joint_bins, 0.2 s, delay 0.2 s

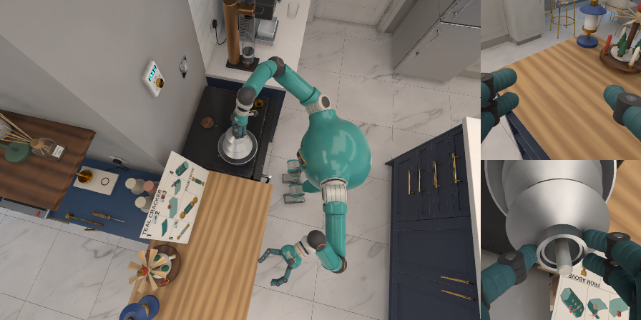R joints 144 56 -78 83 115 -95 -48, 517 -61 1184, 21 16 -96, -36 93 7, 37, tips 0 -27 145, 12 26 146, -12 26 147. L joints 11 70 66 135 -132 96 -52, 400 559 1159, 81 49 -32, 52 -85 -1, 74, tips 0 46 146, 12 -45 146, -12 -45 147. Torso joints 403. Base. Camera 482 417 2135, 2 -33 -95, -100 2 -3

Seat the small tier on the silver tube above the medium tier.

129 129 124 131 129 131 128 44 128 128 128 128 128 128 128 128 128 128 128 128 128 128 128 128 150 128 128 128 128 128 128 128 128 128 128 128 128 128
